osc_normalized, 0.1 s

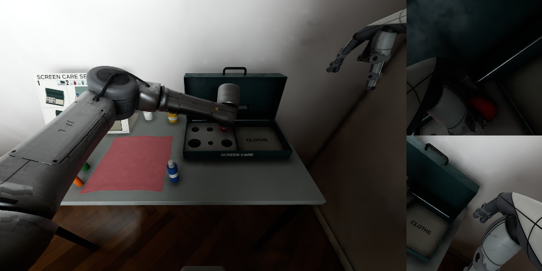R 537 -389 378, 0 0 -100, 100 0 0, 104, tips 9 -10 133, 26 112 135, 7 113 135, -11 43 71. L 719 -103 73, 0 0 -100, -100 0 0, 29, tips 15 -26 134, 25 -71 135, 6 -70 134, -11 -47 60. Base. Head 0 42. Camera 137 -1 524, 74 0 -67, 0 -100 0

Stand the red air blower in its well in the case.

[0.004, -0.003, -0.003, 0.000, 0.000, 0.000, -1.00, 0.000, 0.000, 0.000, 0.000, 0.000, 0.000, 0.000, 0.000, 0.000, 0.000, 0.000, 0.000, 0.004, -0.001, -0.024, 0.000, 0.000, 0.000, 0.73, 0.000, 0.000, 0.000, 0.000, 0.000, 0.000, 0.000, 0.000, 0.000, 0.000, 0.000, 0.000, 0.000, 0.000, 0.000, 0.000, 0.000]
